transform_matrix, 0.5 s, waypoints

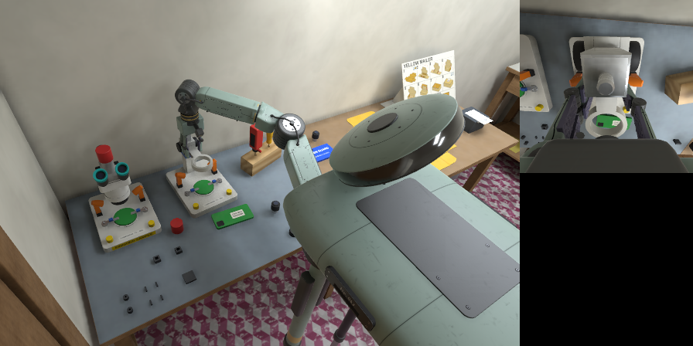R 820 154 171, 0 0 -100, 6 -100 0, 47. Base. Camera -162 492 1036, 60 -40 -69, -50 -86 6
matrix: 0.998 0.061 0.002 0.820 0.061 -0.998 0.004 0.154 0.002 -0.004 -1.000 0.171; gripper: 0.047
base: 0.000 0.000 0.000

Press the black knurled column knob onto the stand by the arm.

matrix: 0.998 0.061 0.002 0.819 0.061 -0.998 0.003 0.153 0.002 -0.003 -1.000 0.193
